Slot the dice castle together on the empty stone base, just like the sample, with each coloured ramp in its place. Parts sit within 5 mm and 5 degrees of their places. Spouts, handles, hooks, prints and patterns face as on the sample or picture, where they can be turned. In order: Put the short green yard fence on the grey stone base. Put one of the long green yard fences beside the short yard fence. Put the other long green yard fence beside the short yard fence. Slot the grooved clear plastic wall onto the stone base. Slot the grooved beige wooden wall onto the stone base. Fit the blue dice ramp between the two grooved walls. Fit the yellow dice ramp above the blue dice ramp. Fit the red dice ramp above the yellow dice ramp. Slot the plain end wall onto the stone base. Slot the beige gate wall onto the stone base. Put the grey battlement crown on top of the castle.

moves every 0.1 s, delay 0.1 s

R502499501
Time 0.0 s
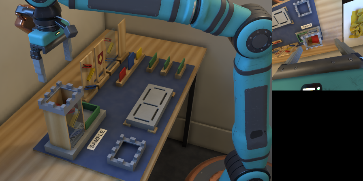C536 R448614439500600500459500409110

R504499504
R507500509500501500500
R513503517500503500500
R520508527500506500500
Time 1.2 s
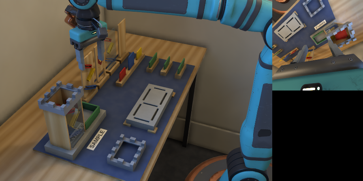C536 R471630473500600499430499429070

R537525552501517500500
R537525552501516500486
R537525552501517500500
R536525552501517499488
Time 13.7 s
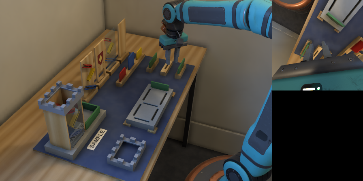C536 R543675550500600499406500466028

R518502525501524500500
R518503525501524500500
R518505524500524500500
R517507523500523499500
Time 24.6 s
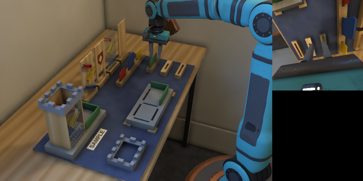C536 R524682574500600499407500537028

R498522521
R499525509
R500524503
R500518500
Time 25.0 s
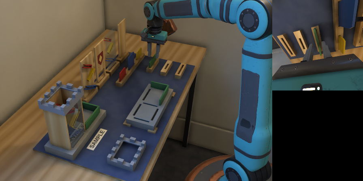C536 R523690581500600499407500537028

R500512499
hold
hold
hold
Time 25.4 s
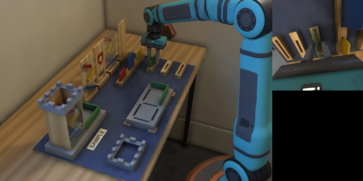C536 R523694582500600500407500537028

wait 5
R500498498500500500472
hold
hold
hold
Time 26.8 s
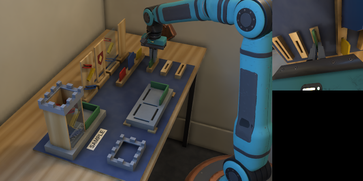C536 R523693581500600500407500537005

R500478499
R500473495
R499470489
R497471478
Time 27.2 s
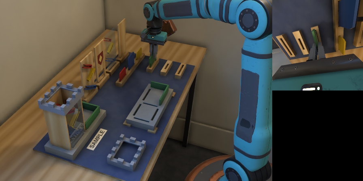C536 R523685580500600500407500537005

R495476465
R493481454
R492485444
R491487440
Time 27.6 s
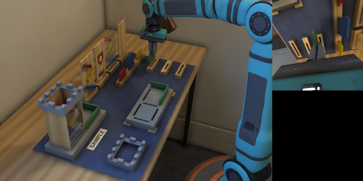C536 R521678566500600500407500537005

R491490437
R491491436
R491492435
R491495435
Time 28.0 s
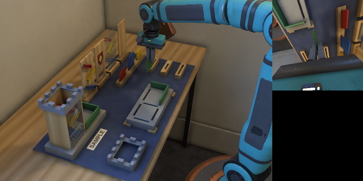C536 R518675545500600500407500537005

R491497436
R492503441
R494509446
R496515458
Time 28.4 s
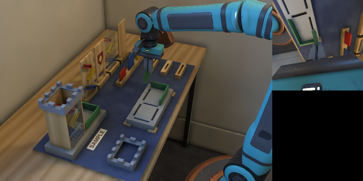C536 R515676524500600500407500537005

R498521471
R499521484
R500517493
R501510498
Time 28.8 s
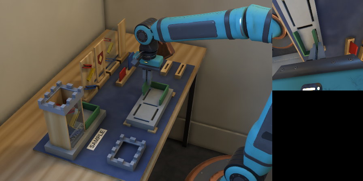C536 R515683517500600500407500537005

R501504500
hold
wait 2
R500500499
R500503499
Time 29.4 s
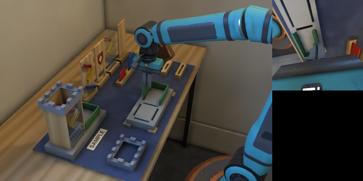C536 R515685517500600500407500537005

R500505499
R500506500
R501506501
R500504500
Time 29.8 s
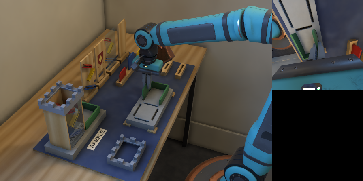C536 R515687517500600500407500537005

R500503500
R500501498
hold
R501501498
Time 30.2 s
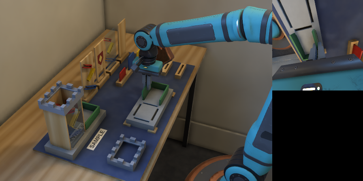C536 R514688517500600500407500537005

R502500499
R502500500
R501500501
R501502500
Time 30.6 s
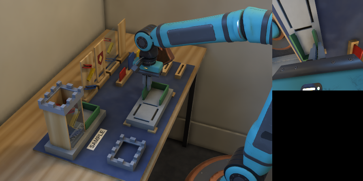C536 R515688517500600500407500537005

R500504500
R500506500
R501506499
R501506499
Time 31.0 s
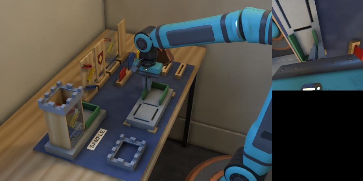C536 R515690517500600500407500537005

R501506499
R501506499
R501506499
R501504499
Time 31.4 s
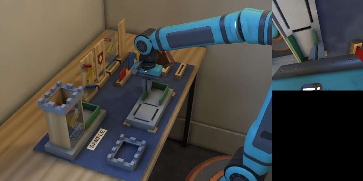C536 R515693517500600500407500537005

hold
hold
R501499500
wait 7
R501499499500500500523
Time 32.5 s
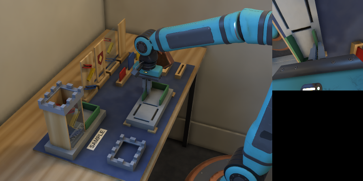C536 R515693517500600500407500537005

hold
hold
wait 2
R500496500
R500491500
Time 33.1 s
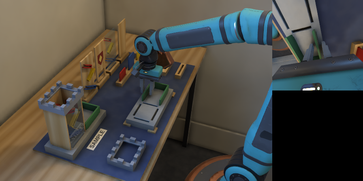C536 R515693517500600500407500537028

R500482500
R500473501
R494465508
R488461518
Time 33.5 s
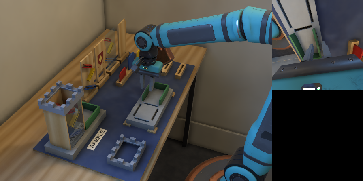C536 R514685517500600500407500537028

R479460530
R474461539
R469462546
R468463549
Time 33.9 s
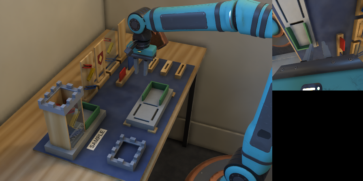C536 R506672529500600500407500537028

R466464551
R466465551
R465466552
R465466551
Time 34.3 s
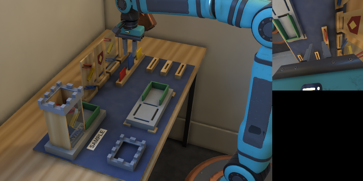C536 R493660547500600499407500537028

R466468551
R466470550
R468476547
R471482542
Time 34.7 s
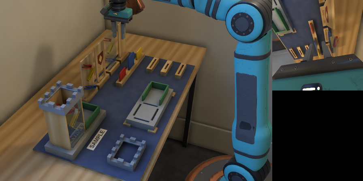C536 R481649564500600499407501537028

R478495532
R485508521
R492519510
R497523503
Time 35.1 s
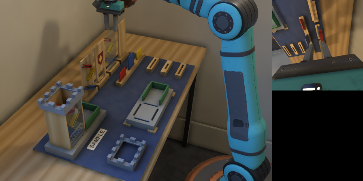C536 R475651574500600499407500537028

R500520500
R500514499
R500507499
hold
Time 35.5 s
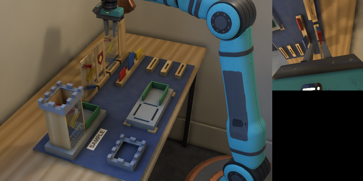C536 R475657574500600499407500537028

hold
R501499499
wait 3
R500498498501500500472
hold
hold
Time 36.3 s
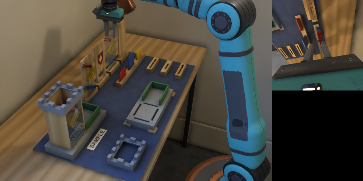C536 R474657574500600500407500537007

hold
R501497499
R501492499
R501485499
R501476499
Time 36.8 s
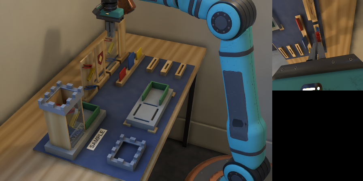C536 R475656574500600500407500537005

R503469495
R508466486
R514466475
R521469461
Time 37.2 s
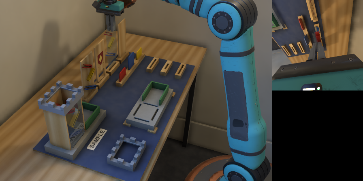C536 R476647572500600500407500537005

R525473452
R528476444
R530481440
R531487437
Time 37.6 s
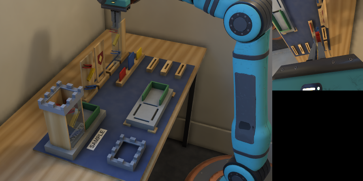C536 R485638556500600501407500537005

R532492437
R532496436499500500500
R532498437
R533500437
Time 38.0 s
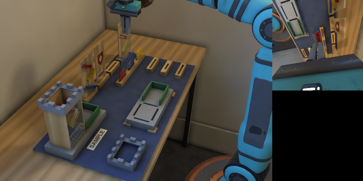C536 R496636534500600500407500537005

R533500438
R534501437
R533503438
R533506438
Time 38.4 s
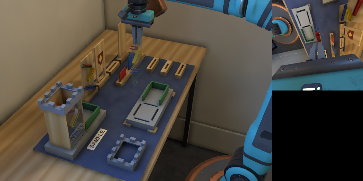C536 R507636513500600500407500537005

R532508440
R530511444
R526514452
R519518465
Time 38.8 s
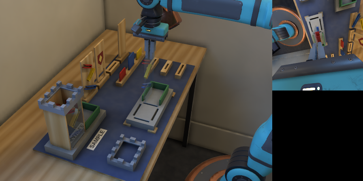C536 R518640493500600500407500537005

R511520478
R506518489
R502512496
R501506499
